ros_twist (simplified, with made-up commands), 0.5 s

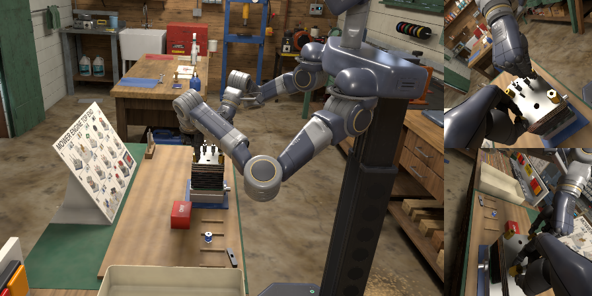R 398 -41 192, 0 1 -100, 58 82 1, 1, tips 3 35 122, 18 56 125, 7 45 64, -10 41 57, -21 40 52. L 483 39 193, 0 0 -100, 7 100 0, 0, tips 22 -37 123, 16 -59 125, 6 -44 67, -10 -40 59, -21 -40 54. Base. Camera 457 1158 722, -4 -91 -41, -100 2 6

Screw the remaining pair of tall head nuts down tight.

right_twist: {linear: {x: -0.001, y: 0.003, z: -0.002}, angular: {x: 0.01, y: 0.01, z: 0.02}}
right_gripper: {position: 0.000}
right_thumb: {thumb_x: 0.007, thumb_y: 0.003, thumb_z: -0.003}
right_index: {index_x: 0.000, index_y: 0.000, index_z: 0.000}
right_middle: {middle_x: 0.000, middle_y: 0.000, middle_z: 0.000}
right_ring: {ring_x: 0.000, ring_y: 0.002, ring_z: -0.001}
right_little: {little_x: -0.001, little_y: 0.002, little_z: -0.002}
left_twist: {linear: {x: -0.006, y: -0.003, z: -0.002}, angular: {x: -0.01, y: 0.01, z: -0.02}}
left_gripper: {position: 0.000}
left_thumb: {thumb_x: 0.000, thumb_y: 0.000, thumb_z: 0.000}
left_index: {index_x: 0.000, index_y: 0.000, index_z: 0.000}
left_middle: {middle_x: 0.000, middle_y: -0.002, middle_z: -0.006}
left_ring: {ring_x: 0.000, ring_y: -0.003, ring_z: -0.004}
left_little: {little_x: -0.001, little_y: -0.004, little_z: -0.005}
cmd_vel: {linear: {x: 0.000, y: 0.000}, angular: {z: 0.000}}
